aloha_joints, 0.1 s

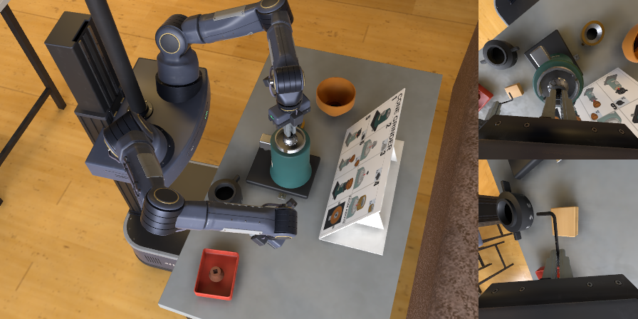R joints 42 60 45 77 132 -89 -57, 450 -311 80, -45 16 -88, 84 -25 -48, 4. L joints 2 71 75 75 105 -100 -153, 493 -40 242, 0 0 -100, 67 74 0, 8. Torso joints 539. Base. Camera 714 -918 1503, -22 50 -84, 96 28 -9
[0.030, 1.235, 1.312, 1.311, 1.835, -1.745, -2.668, 0.08, 0.729, 1.044, 0.785, 1.340, 2.301, -1.553, -0.998, 0.04, 0.539, 0.000, 0.000, 0.000]

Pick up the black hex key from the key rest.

[0.029, 1.235, 1.311, 1.310, 1.834, -1.745, -2.666, 0.19, 0.785, 0.991, 0.849, 1.408, 2.306, -1.486, -1.078, 0.00, 0.539, 0.000, 0.000, 0.000]
